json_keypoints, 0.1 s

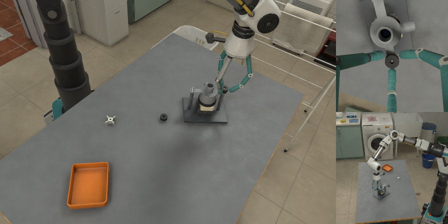R 480 -566 120, -1 0 -100, 88 47 -1, 30, tips 0 -22 199, 19 11 199, -18 11 200. Base. Camera 64 -1062 706, 27 59 -76, 94 -34 7
{"arm": {"points": [480.3, -566.3, 240.1, 457.5, -578.2, 120.2, 501.8, -554.6, 119.9], "thumb": [0.0, -21.5, 199.0], "index": [18.8, 10.6, 199.3], "middle": [-18.5, 10.7, 199.7]}, "base": [0.0, 0.0, 0.000]}

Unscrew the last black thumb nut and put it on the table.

{"arm": {"points": [480.3, -567.3, 240.3, 458.8, -578.6, 120.5, 500.5, -556.0, 120.2], "thumb": [0.0, -19.5, 199.0], "index": [16.8, 9.6, 199.3], "middle": [-15.5, 8.7, 199.7]}, "base": [0.1, -0.1, 0.000]}
